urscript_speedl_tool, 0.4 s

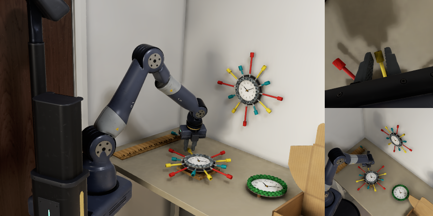R 150 761 1739, -8 95 31, 97 0 24, 24. Camera 1607, 1 31 95, 100 -4 0

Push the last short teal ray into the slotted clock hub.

speedl(in_tool([0.069, 0.000, -0.065, 0.02, 0.00, -0.06]), a=5)
rq_move(198)
